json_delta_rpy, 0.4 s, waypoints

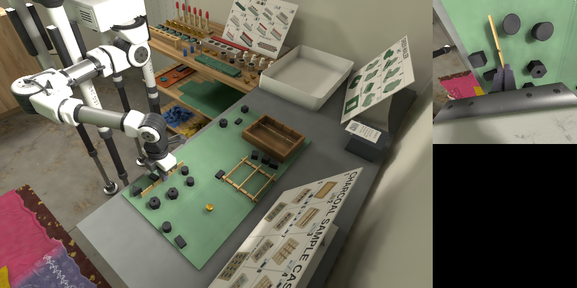R 574 -244 837, 0 0 -100, 99 -12 0, 2. Base. Camera 995 -563 1526, -38 58 -72, 82 56 2

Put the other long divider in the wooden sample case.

{"arm": {"position": {"x": 8.9, "y": 17.3, "z": 57.6}, "rotation": {"roll": -0.1, "pitch": -0.1, "yaw": 5.4}, "grip": 0.00}, "base": {"forward": -0.2, "left": 0.0, "turn_left": 0.0}}
